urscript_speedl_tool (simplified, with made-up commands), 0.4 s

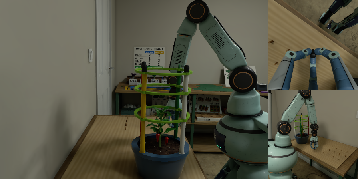R 228 421 1190, 4 100 3, 3 3 -100, 11, tips 0 -13 145, 11 6 145, -13 7 145. Base. Camera 1257, 0 19 98, 100 -2 0

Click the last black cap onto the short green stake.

speedl(in_tool([-0.006, 0.070, -0.227, -0.01, -0.01, 0.00]), a=5)
rq_move(255)
set_thumb([0.000, -0.005, 0.003])
set_index([0.005, 0.003, 0.005])
set_middle([-0.004, 0.001, 0.003])
set_base([0.000, 0.000, 0.000])
